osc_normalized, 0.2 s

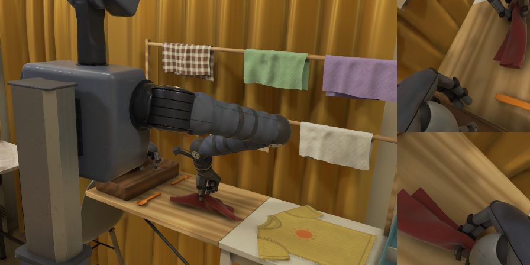R 472 -121 45, -22 1 -98, 97 -2 -22, 0, tips 15 41 122, 23 56 124, 6 55 124, -10 43 56, -22 42 51. L 498 137 103, 0 0 -100, -69 72 0, 26, tips 15 -26 124, 24 -67 126, 6 -68 125, -10 -40 66, -21 -39 59. Base. Camera -715 -689 680, 86 43 -28, 46 -89 4

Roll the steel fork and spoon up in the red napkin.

[0.007, 0.005, 0.027, 0.011, 0.164, -0.013, 1.00, 0.000, 0.000, 0.000, 0.000, 0.000, 0.000, 0.000, 0.000, 0.000, 0.000, 0.000, 0.000, 0.000, 0.000, 0.000, 0.000, 0.000, 0.000, 0.000, 0.000, 0.000, 0.44, 0.000, 0.000, 0.000, 0.000, 0.000, 0.000, 0.000, 0.000, 0.000, 0.000, 0.000, 0.000, 0.000, 0.000, 0.000, 0.000, 0.000, 0.000]
